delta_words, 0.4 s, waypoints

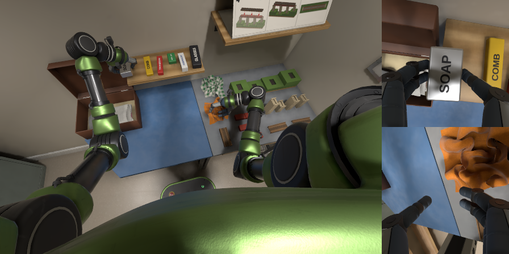R 141 777 442, -50 87 1, 87 50 -2, 46, tips 0 -32 145, 12 31 147, -12 31 147. L -311 565 563, -10 90 41, 96 -2 27, 47, tips 0 32 145, 12 -33 147, -12 -33 146. Base. Camera 879, 0 91 41, 100 0 0

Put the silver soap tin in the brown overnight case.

R left 1 open 1t500501500i500499500m500500500 L left 82 down 12 near 46 tipaway 0 close 15t500491498i500510498m500509498 B500500500
